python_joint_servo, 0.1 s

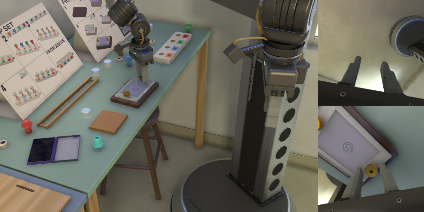R joints 55 51 -106 127 -66 -43 162, 262 -304 44, 0 0 -100, -3 -100 0, 33. L joints -36 122 32 130 -66 14 109, 382 419 351, 0 0 -100, -68 -74 0, 40. Torso joints 834. Base. Camera 866 804 781, -43 -70 -57, -84 54 -3
right.servo_j([0.956, 0.887, -1.848, 2.213, -1.144, -0.749, 2.819])
right.gripper.move(0.033)
left.servo_j([-0.633, 2.132, 0.553, 2.274, -1.160, 0.236, 1.899])
left.gripper.move(0.040)
torso.move(0.834)
base.move(0.000, 0.000, 0.000)

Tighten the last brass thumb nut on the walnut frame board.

right.servo_j([0.954, 0.888, -1.849, 2.215, -1.143, -0.752, 2.811])
left.servo_j([-0.632, 2.132, 0.552, 2.275, -1.161, 0.236, 1.899])
